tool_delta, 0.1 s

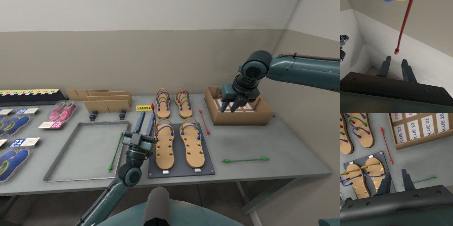R 235 339 413, 0 96 28, 100 1 -1, 30. L -83 338 369, 24 -51 82, -96 0 29, 30. Base. Camera 540, 0 66 75, 100 0 0

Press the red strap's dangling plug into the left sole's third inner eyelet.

L500500500 B500500500
